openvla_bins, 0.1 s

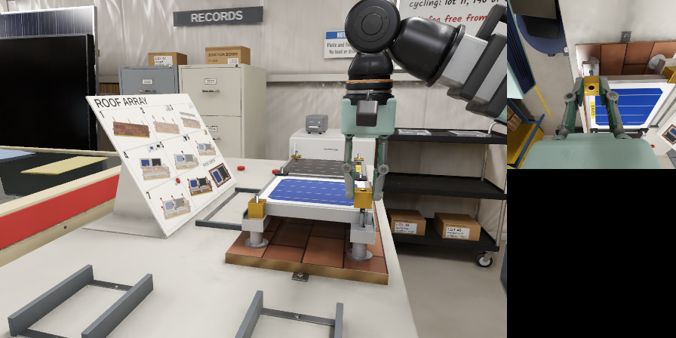R 167 29 534, 2 97 23, -96 -4 27, 25. Base. Camera 1157, 0 -98 -22

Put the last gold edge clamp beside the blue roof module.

128 129 128 129 128 127 43 128 128 128
